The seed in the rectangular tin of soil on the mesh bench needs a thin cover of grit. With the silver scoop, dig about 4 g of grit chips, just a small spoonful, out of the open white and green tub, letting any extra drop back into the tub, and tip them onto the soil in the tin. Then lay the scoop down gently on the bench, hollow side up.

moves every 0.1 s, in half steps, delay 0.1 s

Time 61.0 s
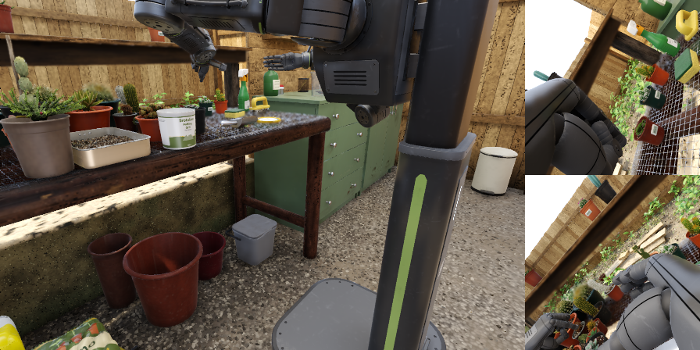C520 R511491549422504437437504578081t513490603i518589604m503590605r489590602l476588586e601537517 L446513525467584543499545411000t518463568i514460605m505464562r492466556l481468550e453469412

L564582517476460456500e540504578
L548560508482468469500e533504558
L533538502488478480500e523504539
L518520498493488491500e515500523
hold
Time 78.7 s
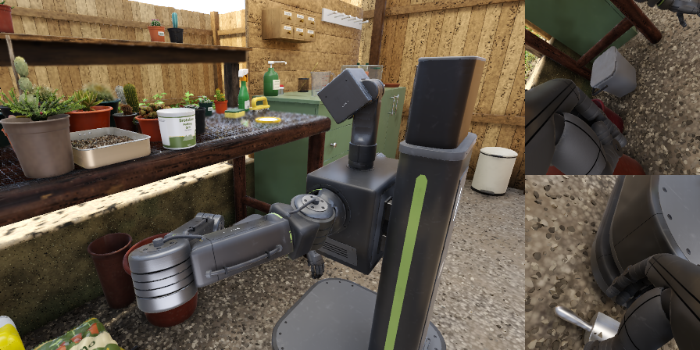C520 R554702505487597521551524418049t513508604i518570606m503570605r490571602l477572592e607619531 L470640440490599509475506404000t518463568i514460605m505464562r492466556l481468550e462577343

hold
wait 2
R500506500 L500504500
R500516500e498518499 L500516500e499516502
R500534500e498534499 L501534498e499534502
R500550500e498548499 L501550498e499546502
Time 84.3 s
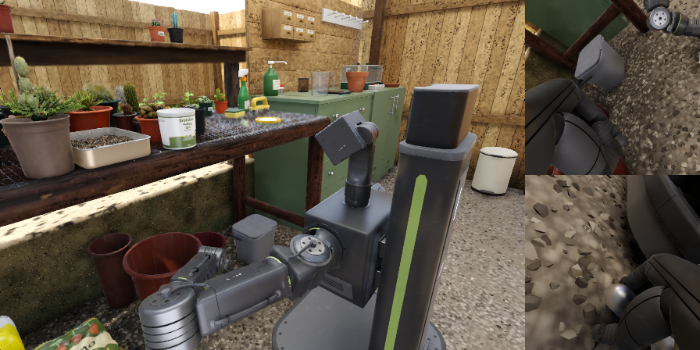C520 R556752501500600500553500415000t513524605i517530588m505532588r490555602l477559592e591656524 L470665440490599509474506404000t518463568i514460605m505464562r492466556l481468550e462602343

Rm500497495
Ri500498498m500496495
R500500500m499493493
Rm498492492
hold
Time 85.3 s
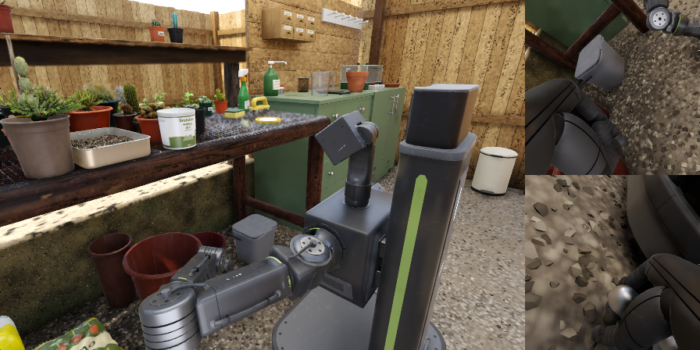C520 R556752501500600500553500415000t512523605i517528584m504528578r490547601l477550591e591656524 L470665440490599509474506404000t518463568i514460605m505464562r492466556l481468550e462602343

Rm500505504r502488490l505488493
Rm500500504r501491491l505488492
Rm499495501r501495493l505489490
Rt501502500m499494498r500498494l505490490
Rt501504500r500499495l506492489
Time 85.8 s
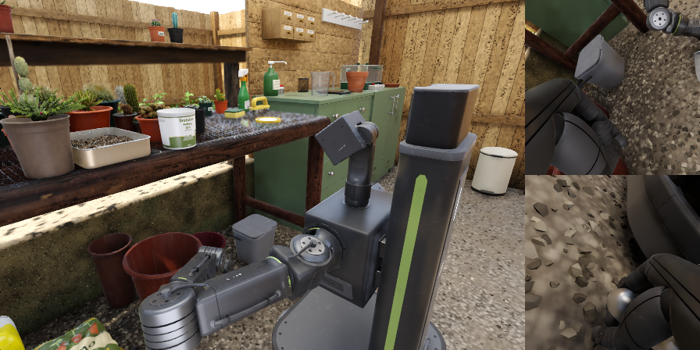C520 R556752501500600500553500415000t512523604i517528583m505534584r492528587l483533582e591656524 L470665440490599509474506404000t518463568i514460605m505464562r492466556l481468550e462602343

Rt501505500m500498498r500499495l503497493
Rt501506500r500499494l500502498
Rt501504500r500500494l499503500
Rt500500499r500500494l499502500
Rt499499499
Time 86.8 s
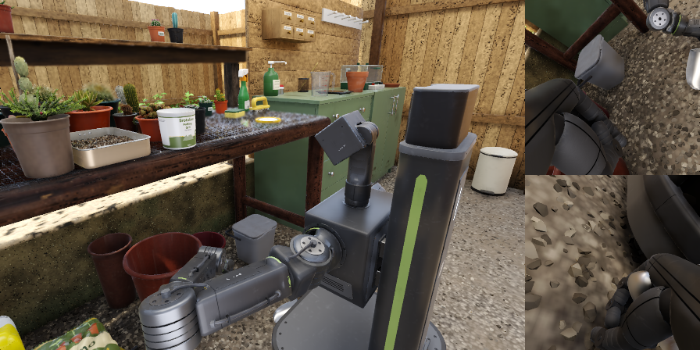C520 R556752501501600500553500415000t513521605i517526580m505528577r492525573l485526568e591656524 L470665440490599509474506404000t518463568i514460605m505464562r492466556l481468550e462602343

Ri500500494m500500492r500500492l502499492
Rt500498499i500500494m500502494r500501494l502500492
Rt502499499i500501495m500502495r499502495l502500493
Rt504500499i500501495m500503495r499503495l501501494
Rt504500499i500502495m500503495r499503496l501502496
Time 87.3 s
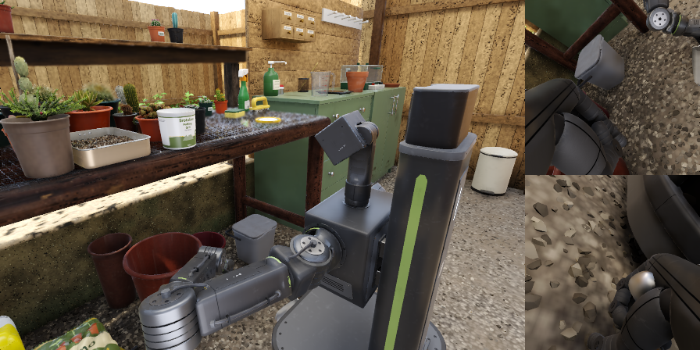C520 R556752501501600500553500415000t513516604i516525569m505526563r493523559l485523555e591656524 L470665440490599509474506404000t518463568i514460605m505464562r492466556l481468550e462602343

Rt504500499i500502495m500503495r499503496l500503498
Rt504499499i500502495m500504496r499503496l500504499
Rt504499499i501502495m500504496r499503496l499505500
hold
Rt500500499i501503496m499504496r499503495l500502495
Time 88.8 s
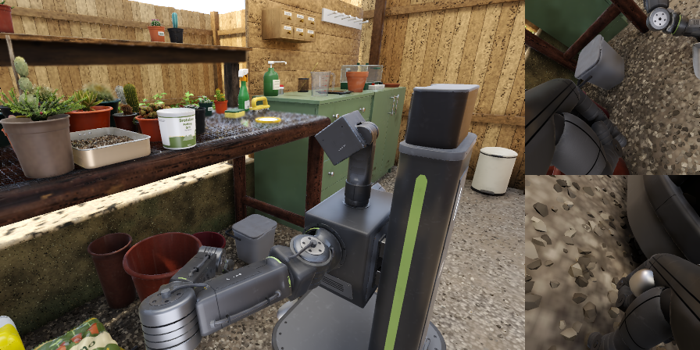C520 R556752501501600500553500415006t513517605i518536555m505534554r492531551l483531546e591656524 L470665440490599509474506404000t518463568i514460605m505464562r492466556l481468550e462602343

hold
R500496500
R500492500e500492500 L502494501e499494502
R500484500e500486500 L502486501e499486502
R500478500e501478498 L500476500e499478502
R500470500e501470498 L500468500e499470502
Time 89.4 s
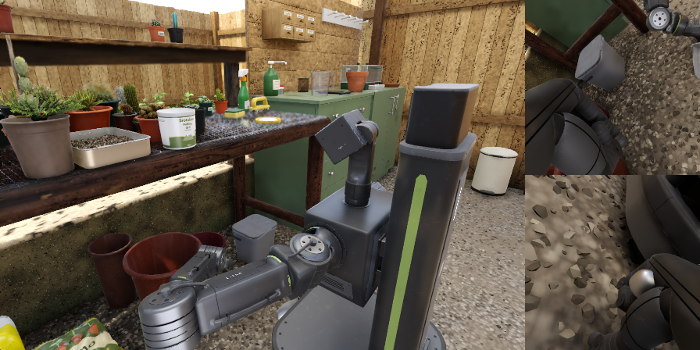C520 R556751501501600500553500415006t513517605i518536555m506534554r492532551l482531546e591655524 L470664440490599509474506404000t518463568i514460605m505464562r492466556l481468550e462601343

R500462500e500462500 L501462498e499462502
R500454500e502456501 L501454498e499456502
R500446500e503450503 L500448500e500454500
R500440500e505446504 L500442500e500450500
R500440500e505446504 L502440501e500450500
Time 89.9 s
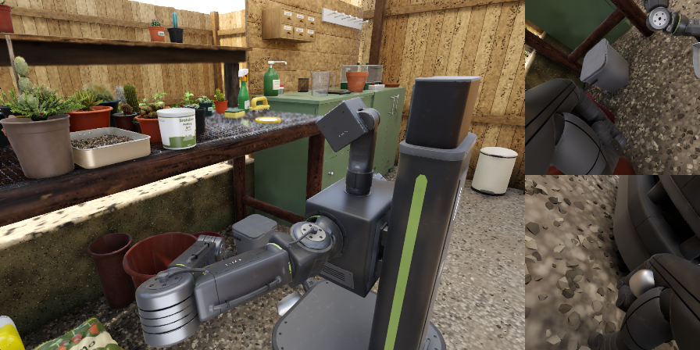C520 R556742501501600500553500415006t513517605i518536555m506534554r492532551l482531546e591646525 L470655440490599509474506404000t518463568i514460605m505464562r492466556l481468550e462593343

R500446500e502450501 L502446501e500450500
R500448500e502450501 L503448499e500450500
R500450500e500450500 L501450498e499450502
R500450500e500450500 L500450500e499450502
R500450500e500450500 L500450500e499452502
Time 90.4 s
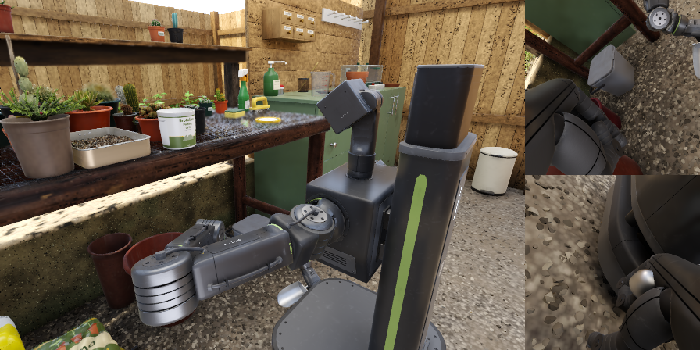C520 R556731501501600500553500415006t513517605i518536555m506534554r492532551l482531546e592634525 L470644440490599509474506404000t518463568i514460605m505464562r492466556l481468550e463581343

R500448500e502450501 L500448500e499450502
R500450500e500452500 L501450498e500452500
R500452500e500452500 L503452499e499452502
R501454498e498454499 L503454499e499452502
R500454500e500454500 L502454501e499452502
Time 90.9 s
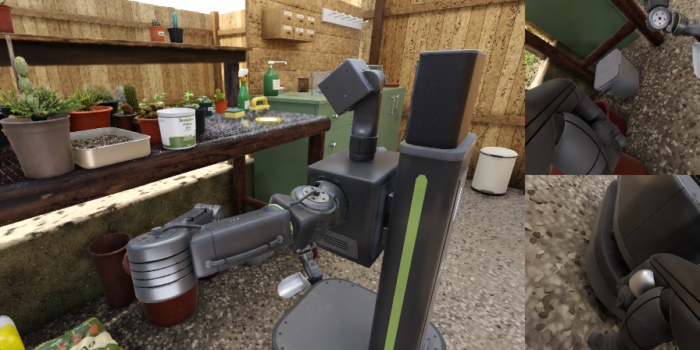C520 R556719501501600500553500415006t513517605i518536555m506534554r492532551l482531546e592623525 L470632440490599509474506404000t518463568i514460605m505464562r492466556l481468550e463570343

R500452500e500454500 L500452500e499454502
R500452500e500454500 L500452500e499454502
R500452500e500452500 L501452498e499454502
R500452500e500452500 L503452499e499452502
R500450500e500452500 L503452499e499452502
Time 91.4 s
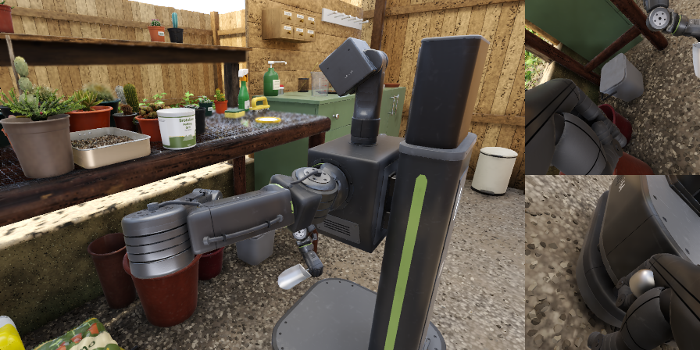C520 R556708501501600500553500415006t513517605i518536555m506534554r492532551l482531546e592613525 L470621440490599509474506404000t518463568i514460605m505464562r492466556l481468550e463560343

R500450500e501452498 L502452501e499452502
R501448498e502450501 L500448500e499450502
R501452498e500452500 L500452500e499452502
R500452500e500452500 L501452498e499452502
R500450500e500452500 L503450499e499452502
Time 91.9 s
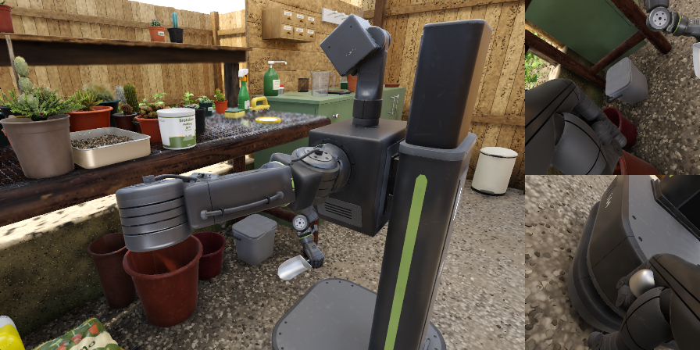C520 R556697501501600500553500415006t513517605i518536555m506534554r492532551l482531546e592602525 L470610440490599509474506404000t518463568i514460605m505464562r492466556l481468550e463549343

R500450500e502450501 L503448499e499452502
R502450501e502452501 L502450501e499452502
R502452501e500454500 L500452500e499454502
R500454500e501454498 L500454500e499454502
R501452498e500452500 L501452498e499452502
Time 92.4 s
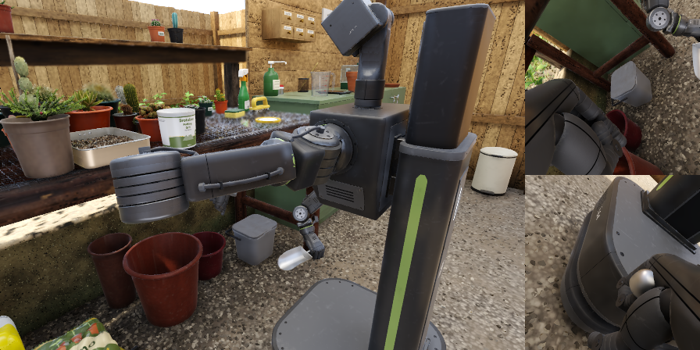C520 R556686501501600500553500415006t513517605i518536555m506534554r492532551l482531546e592591525 L470599440490599509474506404000t518463568i514460605m505464562r492466556l481468550e463538343

R501452498e500452500 L503452499e499452502
R500450500e500452500 L503452499e499452502
R500450500e500452500 L502452501e499452502
R500450500e500452500 L500452500e499452502
R500452500e500452500 L500452500e499452502
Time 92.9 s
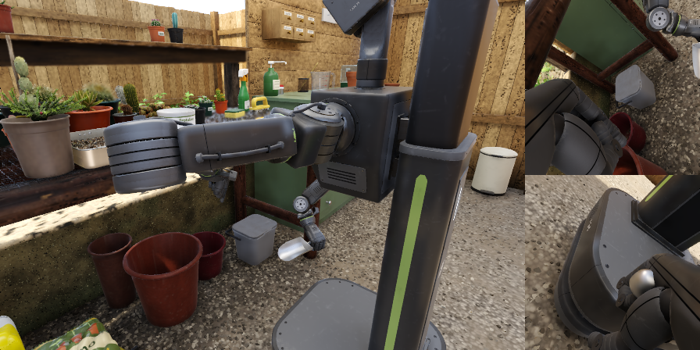C520 R555676501501600500553500415006t513517605i518536555m506534554r492532551l482531546e592580525 L470589440490599509474506404000t518463568i514460605m505464562r492466556l481468550e463527343

R500452500e500452500 L501450498e499452502
R501452498e500452500 L503450499e499452502
R503450499e502452501 L503450499e499452502
R502450501e502452501 L503452499e499454502
R502454501e501454498 L502454501e499454502
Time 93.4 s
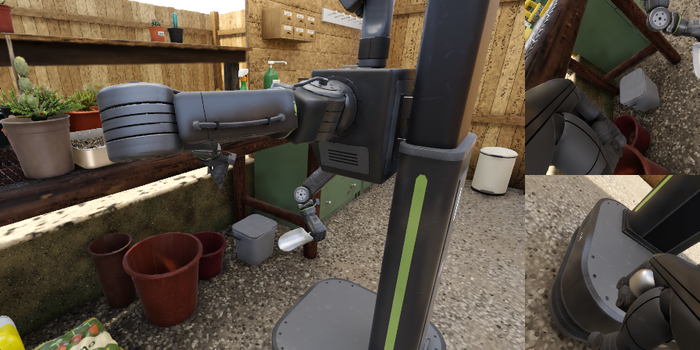C520 R555665501501600500553500415006t513517605i518536555m506534554r492532551l482531546e592570525 L470578440490599509474506404000t518463568i514460605m505464562r492466556l481468550e463516343

R500454500e499454497 L500454500e499452504
R501456498e497454497 L500456500e499452504
R501460498e493456495 L501460498e497452503
R501468498e495464496 L503468499e497462503
R502476501e497476497 L503476499e499472504
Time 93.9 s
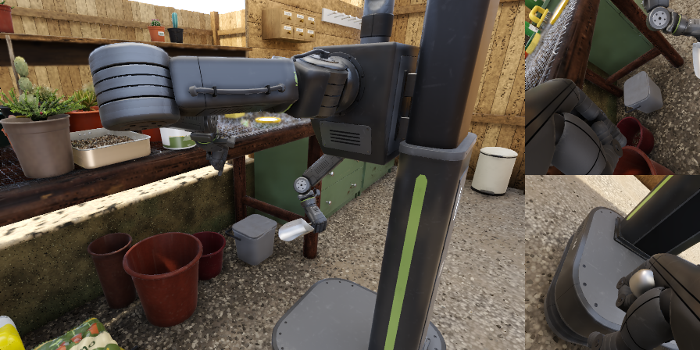C520 R555655501501600500553500415006t513517605i518536555m506534554r492532551l482531546e592559525 L470568440490599509474506404000t518463568i514460605m505464562r492466556l481468550e463506343

R502484501499500502500e500486500 L503486499
hold
hold
hold
L502496501
R500490500e500492500 L502488501e499492502
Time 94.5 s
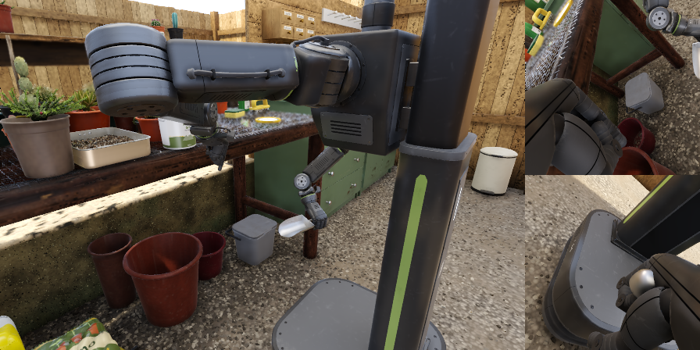C520 R556652501500600500553500415006t513517605i518536555m506534554r492532551l482531546e591556524 L470565440490599509474506404000t518463568i514460605m505464562r492466556l481468550e462502343

R500478500e500480500 L502476501e499480502
R500462500e500464500 L501462498e499464502
R503450499e500454500 L501450498e499452502
R503438499e503444503 L503440499e500446500
R501432498e504440506 L503432499e500444500
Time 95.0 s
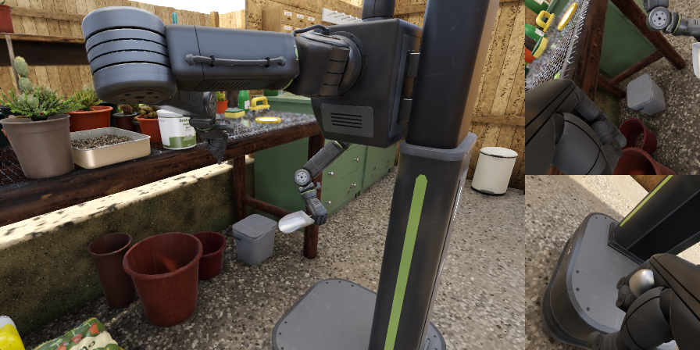C520 R555646501500600500553500415006t513517605i518536555m506534554r492532551l482531546e592550524 L470559440490599509474506404000t518463568i514460605m505464562r492466556l481468550e462497343

R500438500e502444505 L502438501e500446500
R500448500e500450500 L500446500e499450502
R500450500e498452499 L501452498e499450504
R501450498e498450499 L503450499e499450502
R501448498e500450500 L503448499e499448502
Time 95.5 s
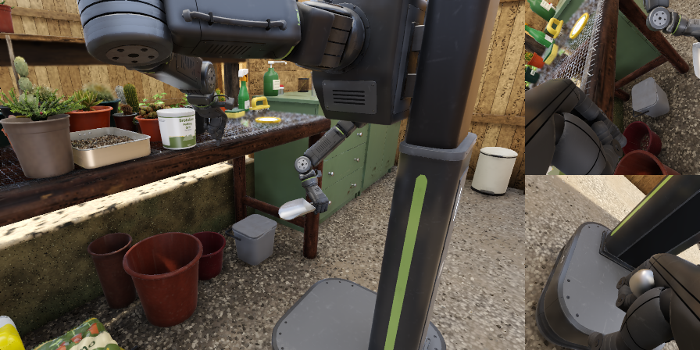C520 R555633501500600500553500415006t513517605i518536555m506534554r492532551l482531546e592538525 L470546440490599509474506404000t518463568i514460605m505464562r492466556l481468550e463485343

R503448499e500450500 L503448499e499450502
R502446501e500450500 L503446499e499448502
R502446501e500448500 L503446499e499448502
R500448500e498448499 L502448501e499448504
R501446498e498448499 L500448500e499448504
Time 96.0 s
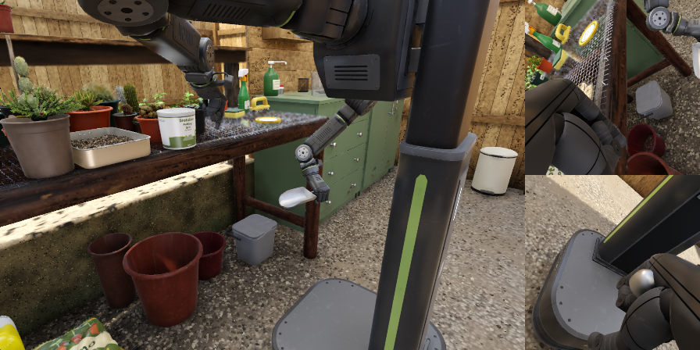C520 R556622501500600500553500415006t513517605i518536555m506534554r492532551l482531546e592526525 L470535440490599509474506404000t518463568i514460605m505464562r492466556l481468550e463473343

R501448498e498448499 L500448500e499446504
R501452498e497452497 L503452499e499448504
R502464501e494460493 L503464499e496454505
L503480499
R502492501
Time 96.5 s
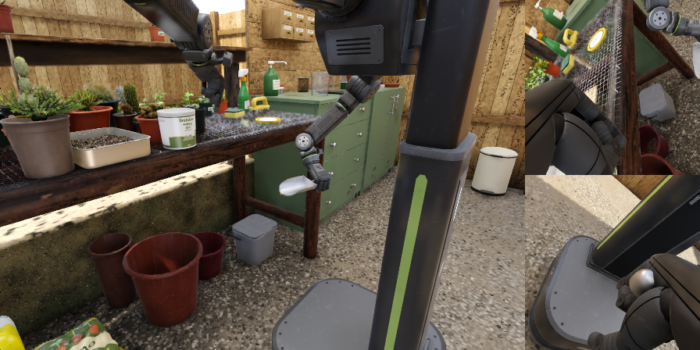C520 R555611501500600500553500415006t513517605i518536555m506534554r492532551l482531546e592515525 L470524440490599509474506404000t518463568i514460605m505464562r492466556l481468550e462462343

hold
hold
hold
R501474496500506504500
R500448494503514510500
R500416489504524517500
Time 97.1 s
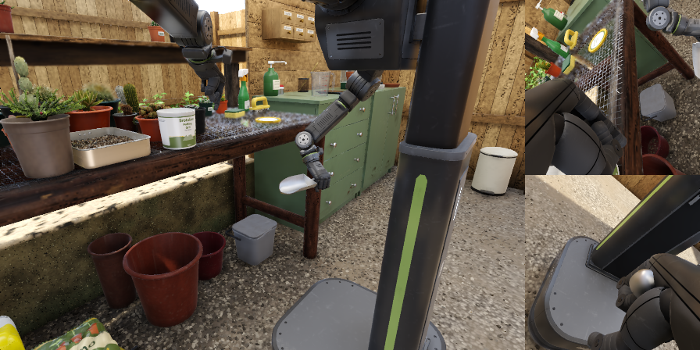C520 R555609501500600500552500414006t513517605i518536555m506534554r492532551l482531546e592513525 L470523440490599509474506404000t518463568i514460605m505464562r492466556l481468550e462460343

R500394485505530521500
R497380486504534523500
R490378487502538522500
R477384493501540520500
R467392498500542517500
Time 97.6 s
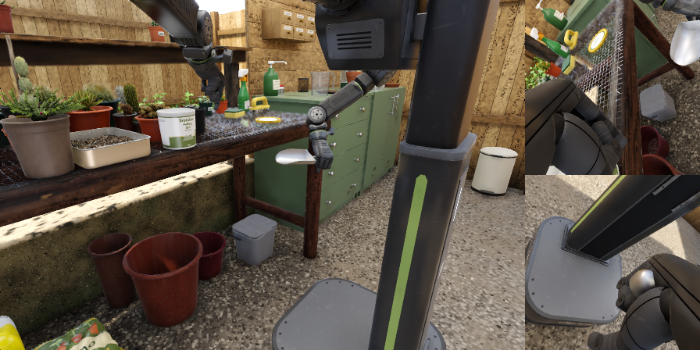C520 R554587499486599506531510405006t513517605i518536555m506534554r492532551l482531546e610500532 L470523440490599509474506404000t518463568i514460605m505464562r492466556l481468550e462460343

R455400504496544516500
R447408509495544513500
R441416513494544510500e504468512
R436422516494544509500
R430426520493544508500
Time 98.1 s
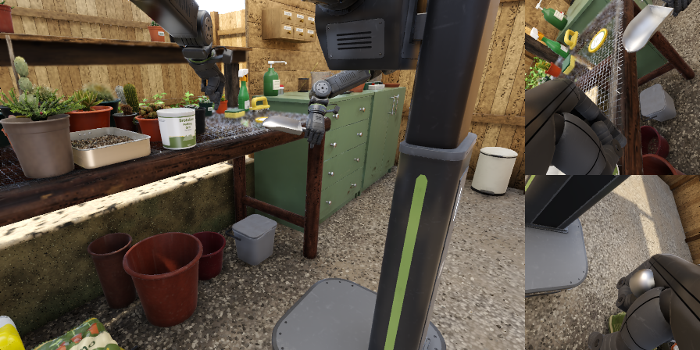C520 R544565500478597510496510401006t513517605i518536555m506534553r492532551l482531546e617490535 L470523440490599509474506404000t518463568i514460605m505464562r492466556l481468550e462460343

R427428521491544505500
R424432524490544503500
R421434525491542501500
R416438527490542498500
R414442528487542495500
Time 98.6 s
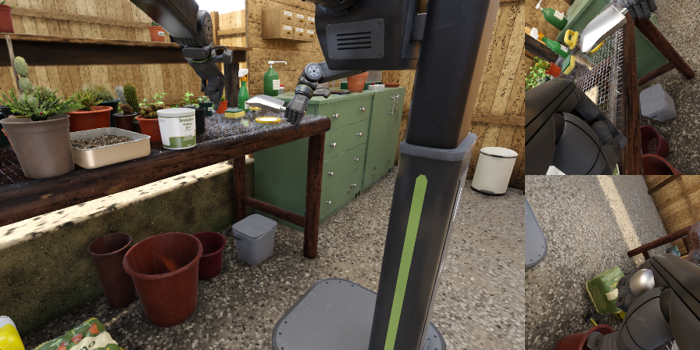C520 R529550504480597512465504406006t513517605i518536555m506534553r492532551l482531546e612488538 L470523440490599509474506404000t518463568i514460605m505464562r492466556l481468550e462460343

R412446532484540492500
R411452534484538487500
R410460538481534482500
R410466538480532479500
R413470537478530479500
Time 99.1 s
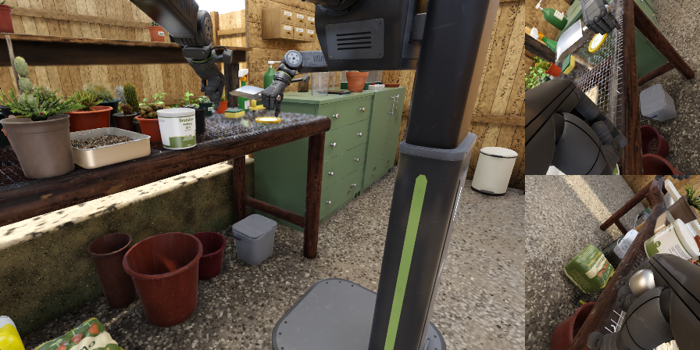C520 R509539511490599506438498421006t513517605i518536555m506534553r492532551l482531546e596490539 L470523440490599509474506404000t518463568i514460605m505464562r492466556l481468550e462460343

R418474534480528479500e405492495
R433478528485522483500
R453484520490516487500
R476492512
hold
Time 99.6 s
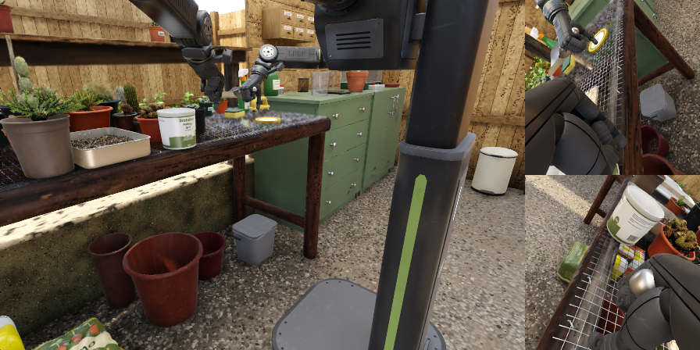C520 R490533518508599489422499437006t513517605i518536555m506534553r492532551l482531546e577489538 L470523440490599509474506404000t518463568i514460605m505464562r492466556l481468550e462460343

hold
hold
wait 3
R504498500
hold
hold
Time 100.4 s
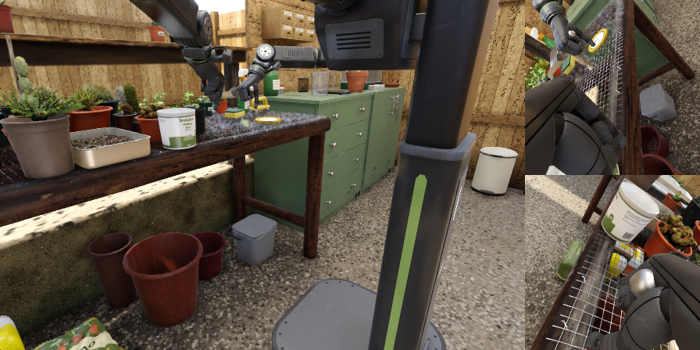C520 R489532519508599489421500438006t513517605i518536555m506534553r492532551l482531546e576489538 L470523440490599509474506404000t518463568i514460605m505464562r492466556l481468550e462460343

hold
R499518504495500496500
R493540506488500491500
R490560509482500486500
R487568510481502484500
